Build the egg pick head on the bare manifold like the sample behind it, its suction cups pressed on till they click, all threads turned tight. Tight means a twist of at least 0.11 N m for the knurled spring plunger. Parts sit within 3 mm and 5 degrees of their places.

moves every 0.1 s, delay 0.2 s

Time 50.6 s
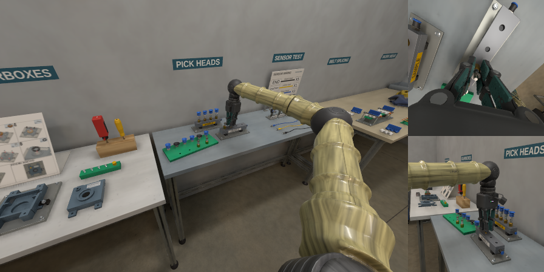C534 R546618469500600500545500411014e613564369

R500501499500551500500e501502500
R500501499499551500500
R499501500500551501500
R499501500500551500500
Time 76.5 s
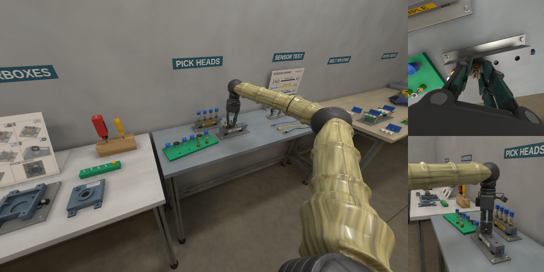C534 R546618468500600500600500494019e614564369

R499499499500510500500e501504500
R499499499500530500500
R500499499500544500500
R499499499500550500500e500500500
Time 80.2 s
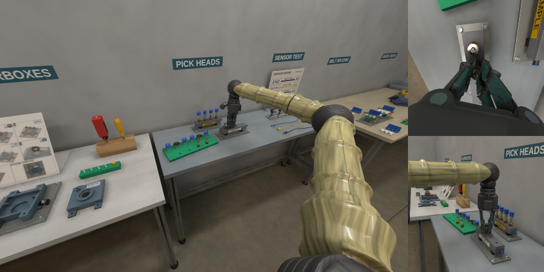C534 R547619468500600500499500600014e614562368

hold
hold
hold
hold
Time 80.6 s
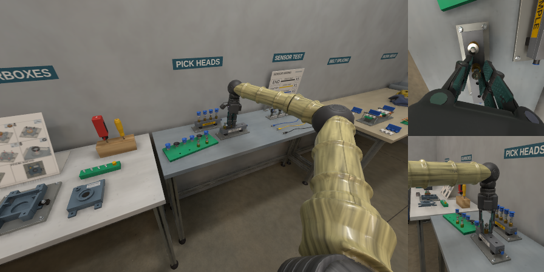C534 R547619468500600500500500600024e614562368

hold
R499487500500490500500
R498474499500478500500
R492464494500467500500e497490500
R484462488500459500510e497491500
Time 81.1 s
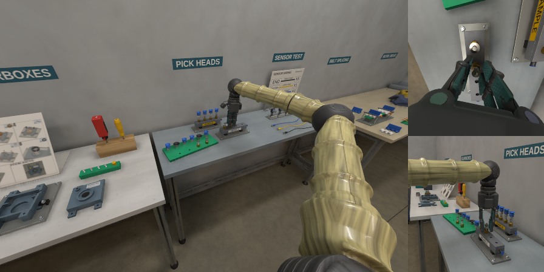C534 R546615468500600500489500599024e613562368

R472472480501455500500e498494500
R463485473501454499500e497496501
R460496470500454499500e495497502
R459502470499455500500e494499503
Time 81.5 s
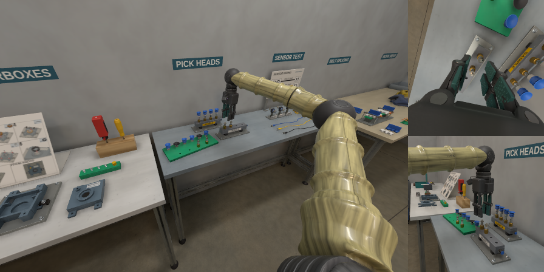C534 R538602462500600501433499574034e613558368

R459506469499455500500e492501505
R459508469500455500500e492501505
R459511470500455500500e490502506
R460513470500455500500e488503507
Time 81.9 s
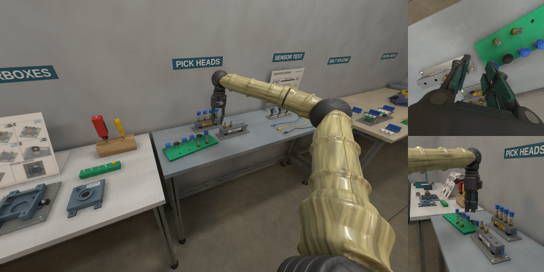C534 R520603449500600500401500515034e610557370

R461515471500455500500e488504507
R463516472499456500500e486504508
R469516477499462500500e488505507
R476517482500471501500
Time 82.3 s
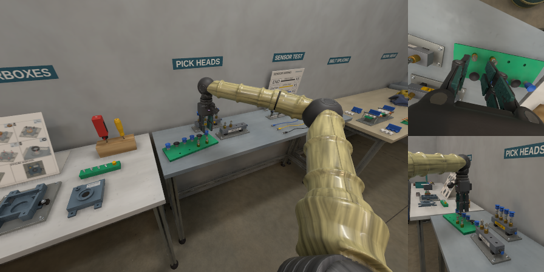C534 R503609436500600501414501449034e605558372

R487514490500484501500
R494510495500494500500
R498506499
hold
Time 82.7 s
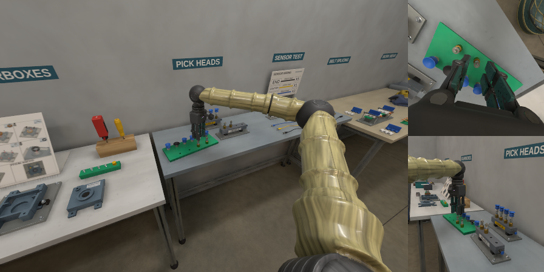C534 R494616430500600500438500421034e601560375

R500500500
hold
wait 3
R499505499
R499512499
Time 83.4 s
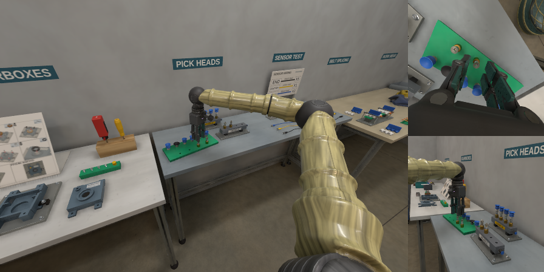C534 R494618430500600500438500421034e601560375

R499519499
R500522500
R500520499e501510501
R499515499
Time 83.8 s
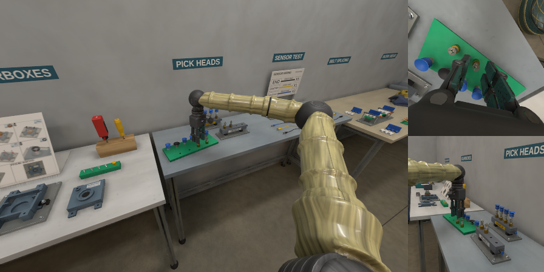C534 R494624430500600500438501421034e601562376

R499509499
R500504499
R500502499
hold
